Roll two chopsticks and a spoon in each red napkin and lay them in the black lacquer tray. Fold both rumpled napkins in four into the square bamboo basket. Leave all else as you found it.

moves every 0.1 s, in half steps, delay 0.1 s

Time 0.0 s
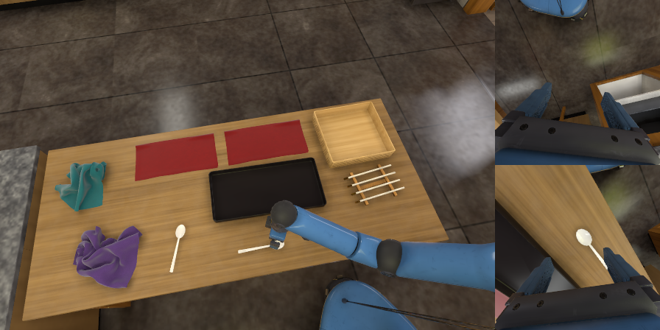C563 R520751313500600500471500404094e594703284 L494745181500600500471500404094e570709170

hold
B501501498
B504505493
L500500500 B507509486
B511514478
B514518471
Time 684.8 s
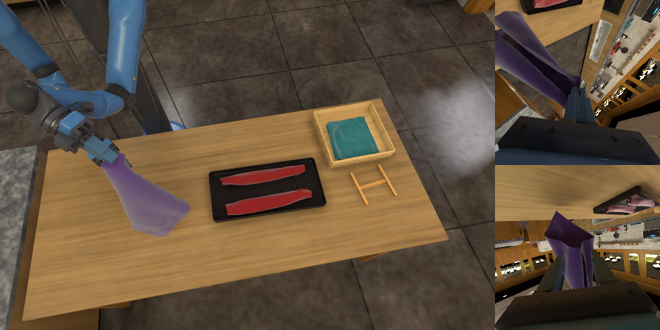C563 R380731364573526437565500576050e291704466 L414649334575548455557418506002e388680410

hold
hold
hold
hold
hold
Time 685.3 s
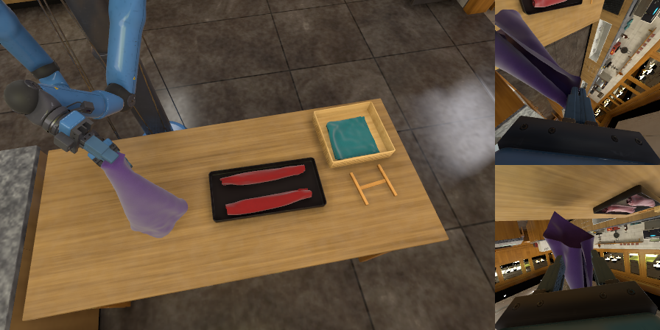C563 R380731364573525437565500576050e291704465 L414648334575548455556418506002e388680410

hold
hold
hold
hold
hold
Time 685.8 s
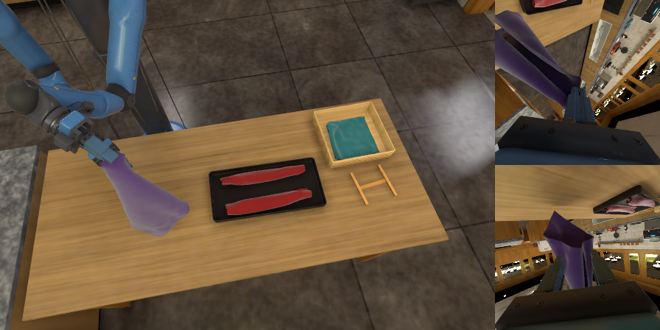C563 R380731364573525437565500576050e291704465 L414648334575548455556418506002e388680410

hold
hold
hold
hold
hold
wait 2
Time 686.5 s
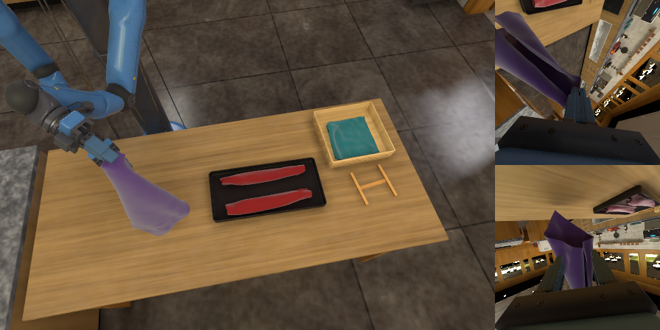C563 R380731364573525437565500576050e291704465 L414648334575548455556418506002e388680410

hold
hold
hold
hold
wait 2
R502492498500500500493
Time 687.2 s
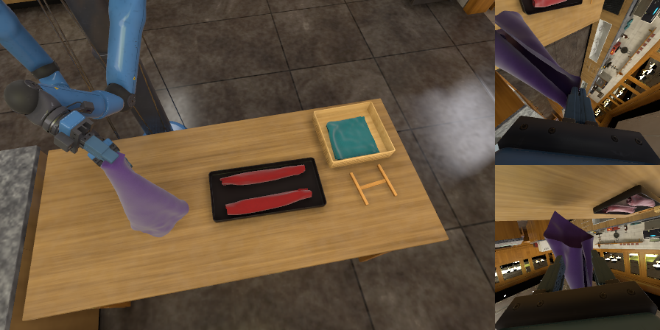C563 R380731364573525437565500576050e291704465 L414648334575548455556418506002e388680410

R508484496
R516474494500502500493
R522466492500502500493
R526460490
R528456488500502498500
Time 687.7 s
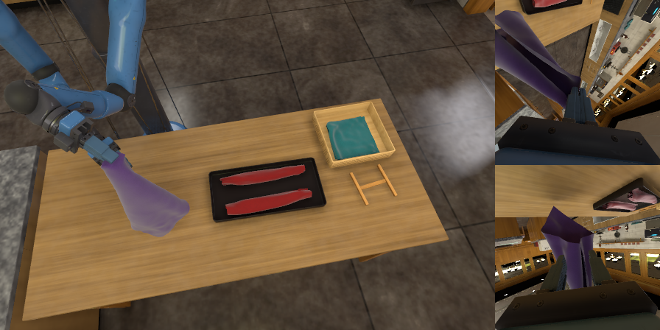C563 R384725362573525436566500575043e292704462 L414648334575548455556418506002e388680410

R528456488500502498493
R528456488
R528458490498502500493
R528456490
R526458488500500500495
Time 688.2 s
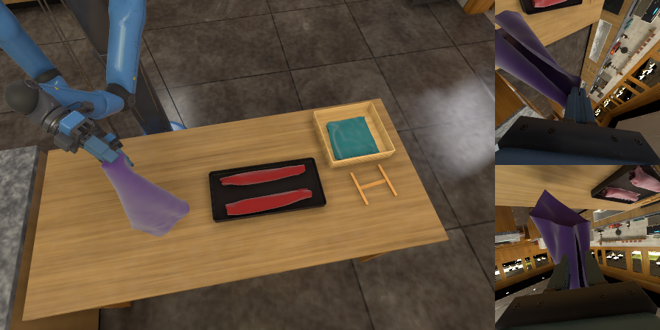C563 R391713359571524434568500574029e296706456 L414648334575548455556418506002e388680410

R528458484500500498500
R530462480
R530466478
R530470476
R528474476
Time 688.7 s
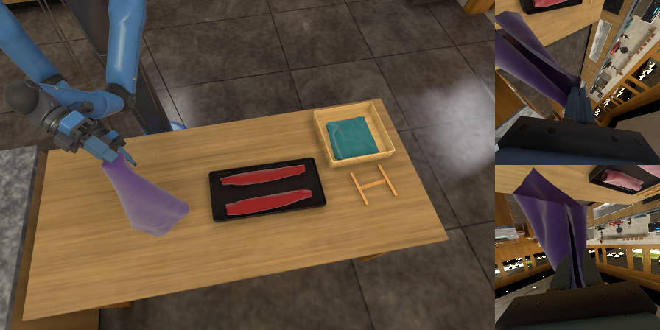C563 R399702354572524434568500574024e304706447 L414648334575548455556418506002e388680410

R522482482
R514486488
hold
hold
hold
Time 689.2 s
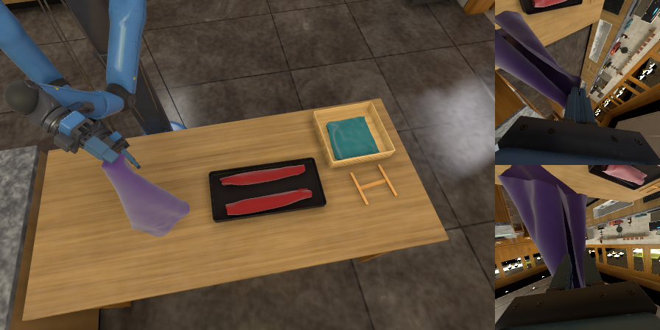C563 R404699350572524434568500574024e307706444 L414649334575548455556418506002e388680410

hold
R506500500
R510500500
R514502498
R516504498
R514502496
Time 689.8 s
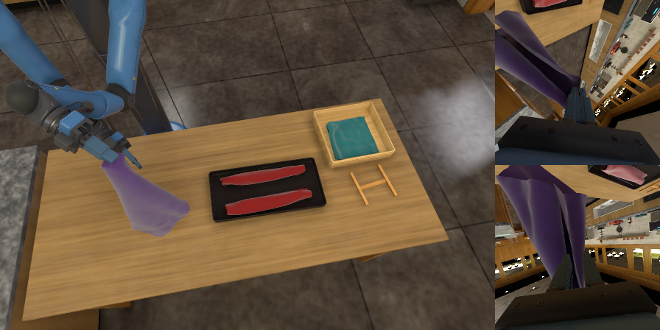C563 R406699350572524434568500574024e309706442 L414648334575548455556418506002e388680410

R512502494
R512504490
R512504488
R512502488
R512502490
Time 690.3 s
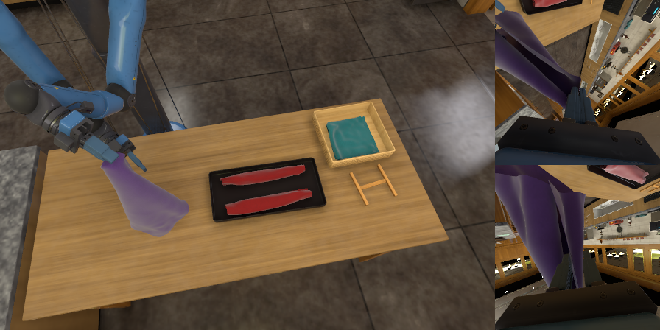C563 R409700348572524434568500574024e312706440 L414648334575548455556418506002e388680410

R510502492
R508502494
hold
hold
R500500500
